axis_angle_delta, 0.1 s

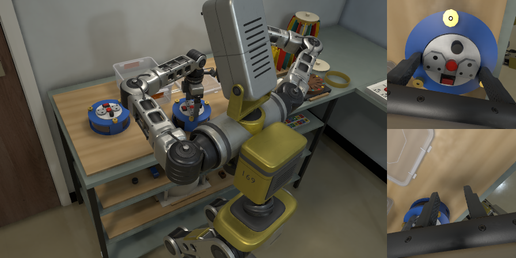R 370 -311 985, 0 0 -100, -80 -60 0, 42. L 377 -119 904, 0 0 -100, -89 45 0, 103. Base. Camera -357 618 1705, 52 -54 -66, -67 -74 7

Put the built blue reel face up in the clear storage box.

left gripper: 6.3
base: 0.0 0.0 0.0
